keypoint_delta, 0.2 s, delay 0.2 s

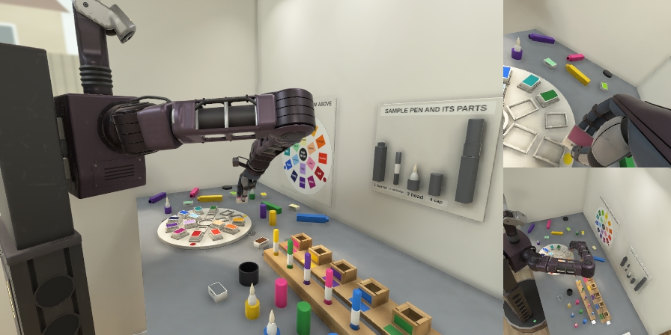R -35 267 834, -18 98 -5, -26 0 97, 19, tips 13 23 105, 20 55 105, 5 55 106, -9 35 47, -18 36 43. Base. Camera 349, 0 19 98, 100 1 0

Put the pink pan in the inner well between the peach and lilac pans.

R462500476510500503503501468t501515496i499494498m500491497r500500500l500500500 B500500500
